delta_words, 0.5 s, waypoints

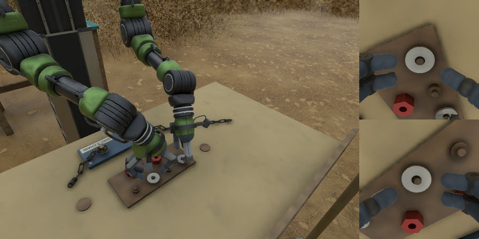R -68 513 411, 0 100 0, -99 0 -17, 44, tips 0 -31 130, 12 30 131, -12 30 131. L 24 512 491, 0 100 0, 23 0 -97, 44, tips 0 31 130, 12 -30 131, -12 -30 131. Base. Camera 1411, 2 60 80, 100 -3 0

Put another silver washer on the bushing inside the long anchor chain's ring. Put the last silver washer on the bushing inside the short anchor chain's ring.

R right 3 down 21 near 1 close 10t500504500i500496500m500496500 L left 1 down 22 near 1 tipaway 0 close 10t500496500i500504500m500504500 B500500500
